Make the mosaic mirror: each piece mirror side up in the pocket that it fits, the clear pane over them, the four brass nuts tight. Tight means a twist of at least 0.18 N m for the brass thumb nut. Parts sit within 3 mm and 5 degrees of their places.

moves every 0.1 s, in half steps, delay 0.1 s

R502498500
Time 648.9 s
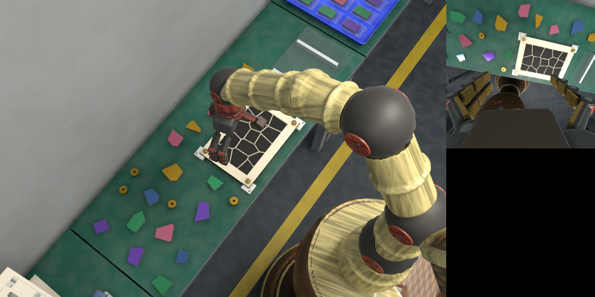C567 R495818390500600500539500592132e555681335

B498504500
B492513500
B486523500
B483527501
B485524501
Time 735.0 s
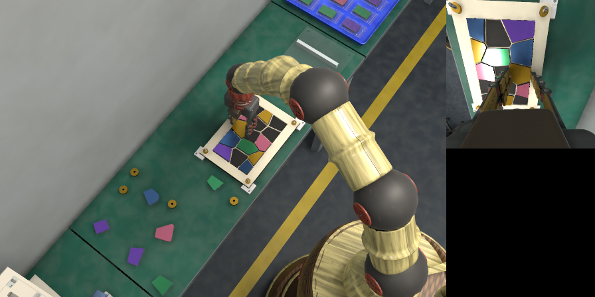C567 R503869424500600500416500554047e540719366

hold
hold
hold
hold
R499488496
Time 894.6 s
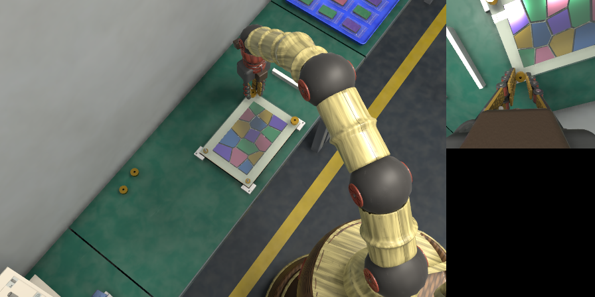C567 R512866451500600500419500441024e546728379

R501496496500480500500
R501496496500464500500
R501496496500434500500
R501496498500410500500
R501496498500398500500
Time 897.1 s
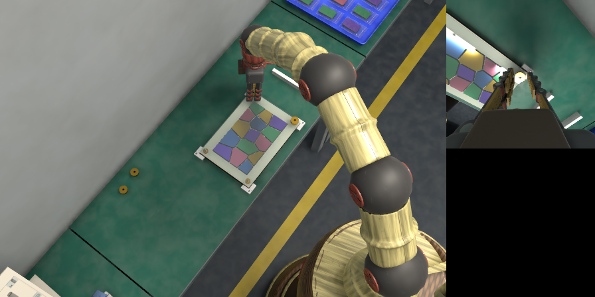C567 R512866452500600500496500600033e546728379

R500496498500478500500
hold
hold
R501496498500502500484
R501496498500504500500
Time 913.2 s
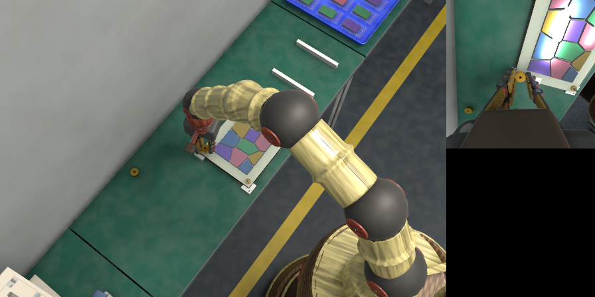C567 R475865403500600499591500459024e526718354

R503498497502610500500
R503498497500610498500
R503498497500610498500
R501498498500610500500
R501498498500610500500
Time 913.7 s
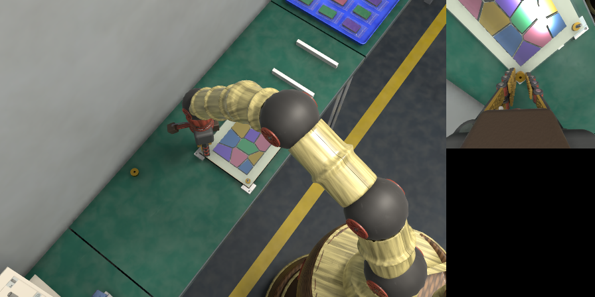C567 R475865403500600500522500402024e526718353

R501498498500602498500
R501498498500564498500
hold
R503498497502504500500
hold
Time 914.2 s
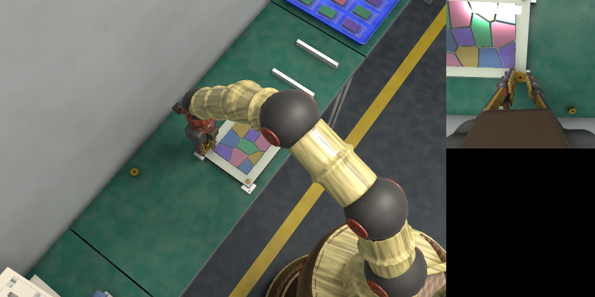C567 R475865403500600500446500416024e526718354

hold
R501498498500496500510
R501498498500490500509
R501498498500478500500
R501498498500462500500
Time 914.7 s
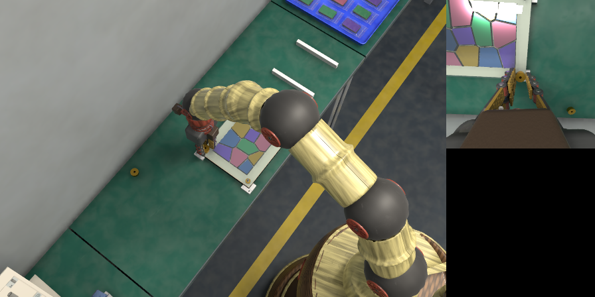C567 R475865403500600500447500415024e526718353

R501498498500434500500
R501496498500408500500
R501496498500394500500
R502496500500390500500
R502496500500390500500
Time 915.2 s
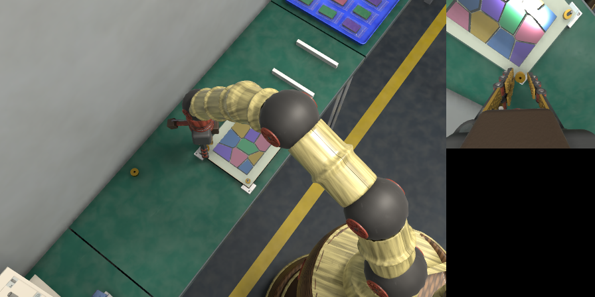C567 R475865403500600500513500401033e525718353

R501496498498392500500
R501496498498392500500
R502496500500392502500
R502496500500392502500
R501496498500392500500
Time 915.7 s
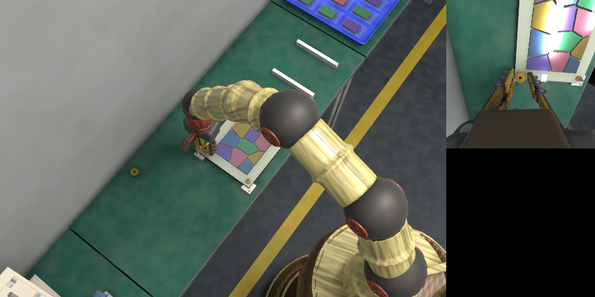C567 R475865404500600500591500459033e526718354

R501496498500390500500
R502496500500390500500
R502496500500392500500
R500496498500392500500
R500498498500392500500
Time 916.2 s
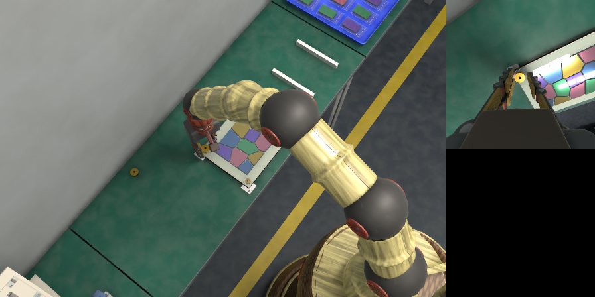C567 R475865404500600500588500547033e526718354

R500498498500392500500
R500496498498392500500
R500496498498390500500
R501496498500390502500
R501496498500392502500
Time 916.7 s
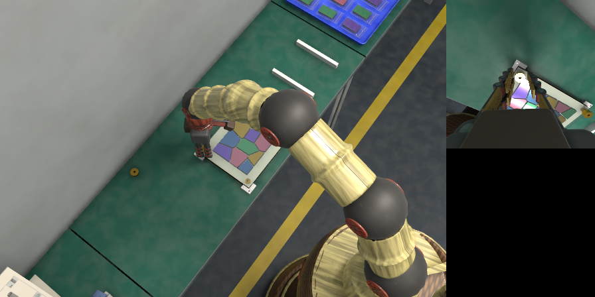C567 R475865404500600500496500600033e525718354

R501496498500392500500
R500496498500392500500
R499498496500392502500
R501496496500392502500
R501496496500390500500
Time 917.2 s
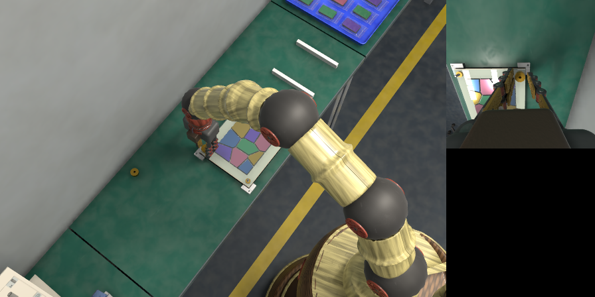C567 R475865404500600500413500550033e525718354

R501496498500390500500
R501498498500392500500
R501496498500400500500
R501496498500436500500
R501496498
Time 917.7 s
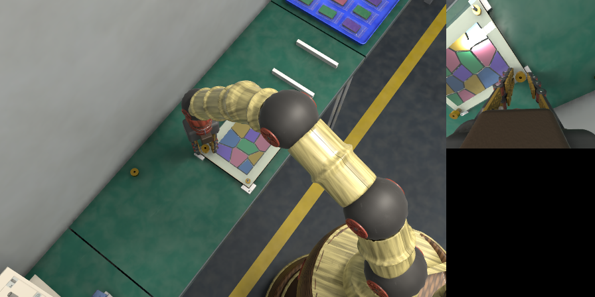C567 R475865404500600500411500454033e525718354

hold
hold
R501496498500502502489
R501496498500504502500
R501496498500510500500
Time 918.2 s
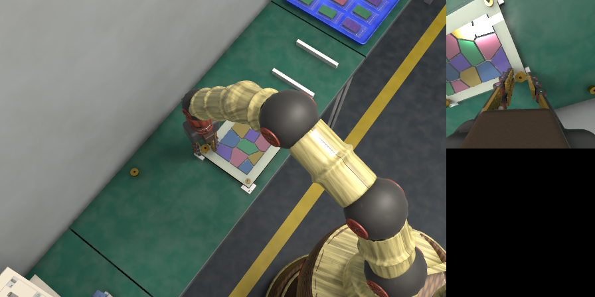C567 R475865403500600500416500446033e525718353

R501496498500520500500
R500496498500540500500
R501496498500562500500
R502496500500582500496
R502496500500598500500
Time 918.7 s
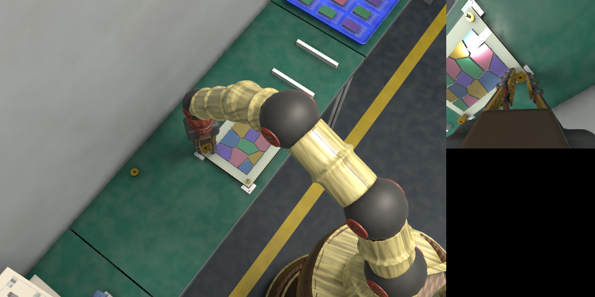C567 R475865403500600500402500481024e525718354

R502496500500604498500
R502496500500604498500
R502496500502604500500
R502496500502606500500
R502496500500606498500
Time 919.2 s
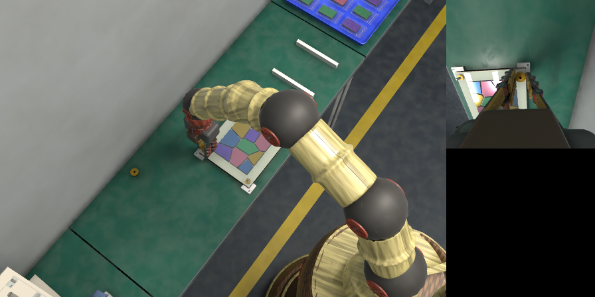C567 R475865404500600500428500570024e526718354

R502496500500606500500
R502496500502604500500
R502496500502604500500
R502496500500606500500
R502496500500606500500
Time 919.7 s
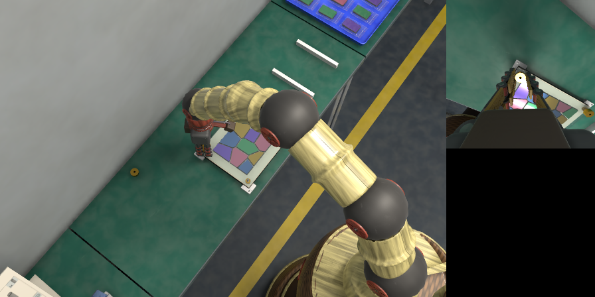C567 R475865404500600500518500598024e525718354

R502496500500606500500
R504496499502604500500
R504496499501604498500
R504496499500606498500
R503496497500606500500
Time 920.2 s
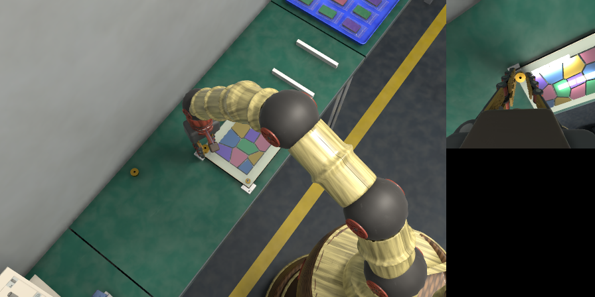C567 R475866404500600500588500548024e526718354

R503496497502606500500
R503496497502604500500
R503496497500604500500
R501496498500606498500
R501496498500606498500
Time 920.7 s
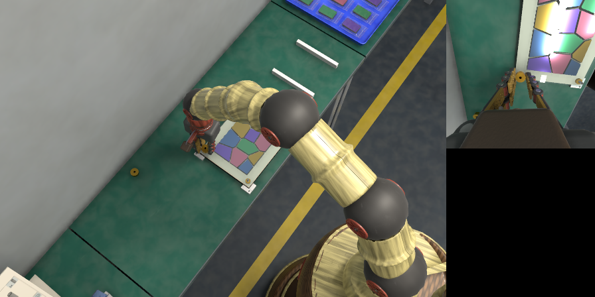C567 R475866403499600500584500445024e526718354

R501496498502604500500
R501496498502604500500
R501496498500606498500
R501496498500606500500
R501496498502606500500
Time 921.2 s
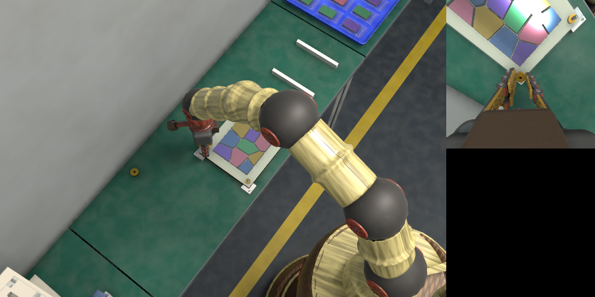C567 R475866403500600500510500401024e525718354

R501496498500598500500
R501496498500562498500
hold
hold
hold
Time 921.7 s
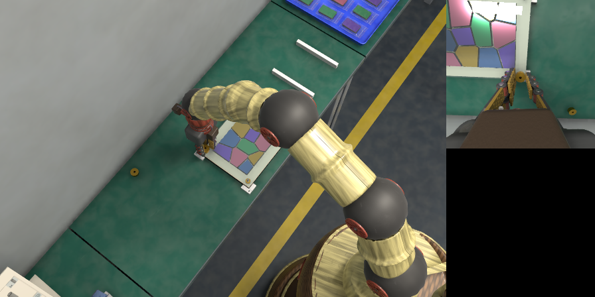C567 R475866403500600500446500416024e525718354

R501496498500496500510
R501496498500490500509
R501496498500480500500
R501496498500464500500
R501496498500434500500
R501496498500406502500
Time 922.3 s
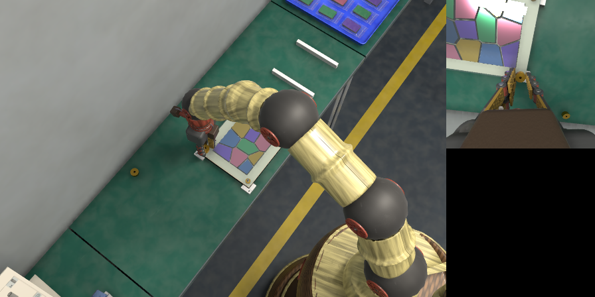C567 R475866403500600500460500408026e525718354

R501496498500394502500
R503496497500392500500
R501496498500392500500
R502498500500392500500
R502498500500392500500
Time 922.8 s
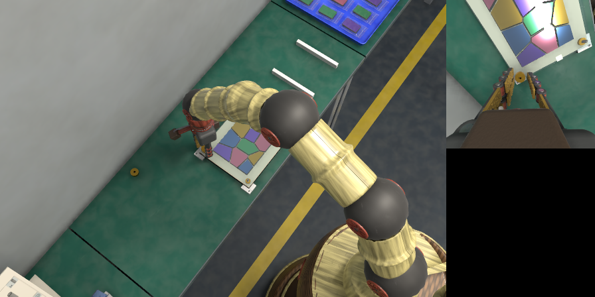C567 R475866403500600500551500414033e525718353

R501496498498390500500
R501496498498390500500
R502496500500392502500
R502496500500392502500
R501496498500392500500
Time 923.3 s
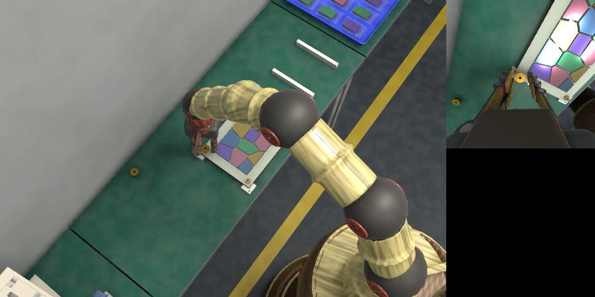C567 R475866404500600500600500499033e526718354

R500496498500392500500
R500496498500392500500
R502496500500392500500
R501498498500392500500
R500496498500392502500
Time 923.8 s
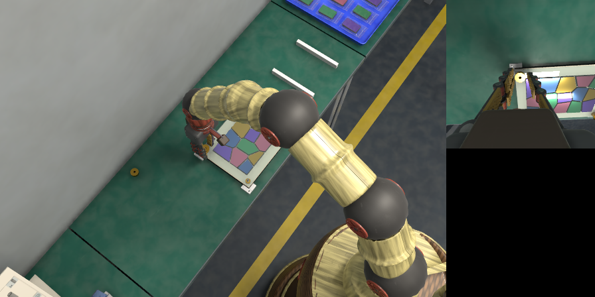C567 R475866404500600500554500584033e526718354

R500496498500392502500
R501496498500392500500
R501498498500390500500
R500496498500390500500
R500496498500392500500
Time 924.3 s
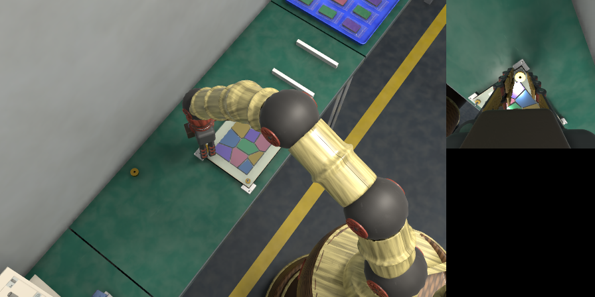C567 R475866404500600500457500590033e525718354

R499496496500392500500
R501496496500392500500
R501496496500392502500
R501496498499392502500
R501496498500392500500
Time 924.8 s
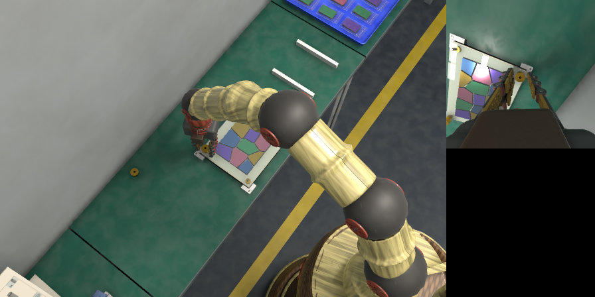C567 R475866404500600500402500521033e525718354

R501496498500400500500
R501498496500436500500
hold
R501496498
hold
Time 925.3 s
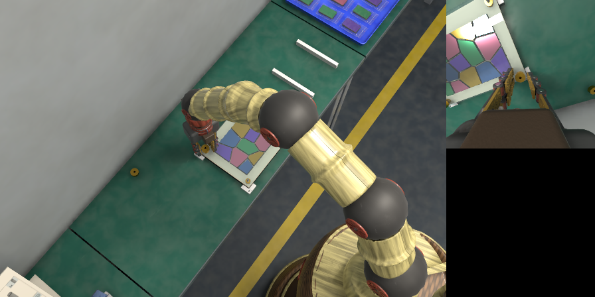C567 R475866403500600500416500445033e525718354

R501496498500500500489
R501496498500502500500
R501496498500504500500
R501496498500510500500
R501496498500520500500
R500496500500540500500
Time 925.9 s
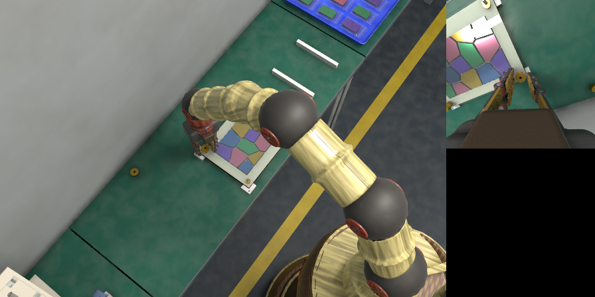C567 R475866403500600500413500450028e525718354

R500498500502562500500
R500498500502582500496
R502498500502598500500
R502498500500604500500
R502498500500604500500
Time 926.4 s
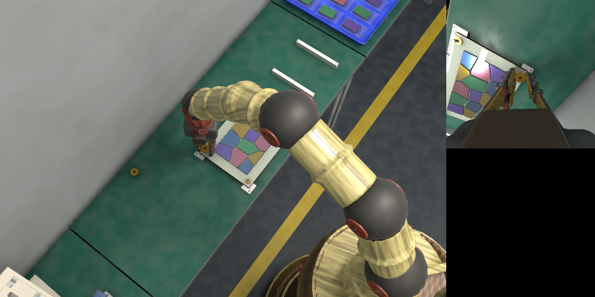C567 R475866403500600500402500519024e525718354

R502496500502604500500
R502496500502606500500
R502496500502606500500
R502496500500606500500
R502496500500604500500
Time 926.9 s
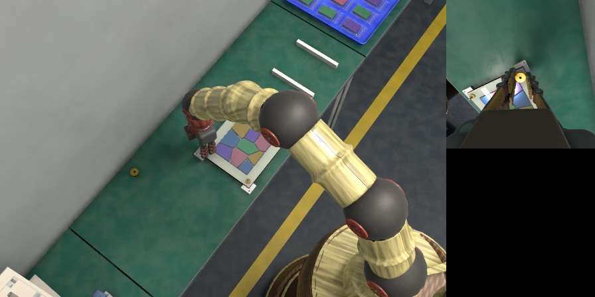C567 R475866404500600500461500592023e525718354

R502496500500604500500
R502496500500606500500
R504496499500606498500
R504496499500606498500
R504498499502604500500
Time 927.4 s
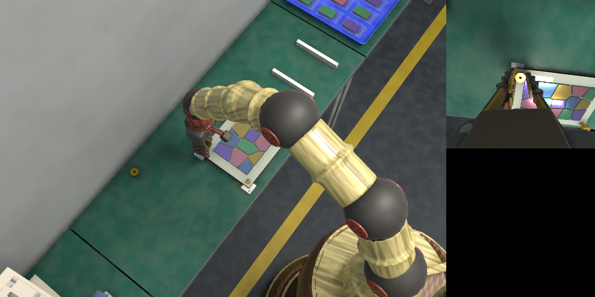C567 R475866404500600500555500583023e526718354

R504496499502604500500
R504496499501606498500
R503496497500606498500
R503498497500604500500
R503498497502604500500
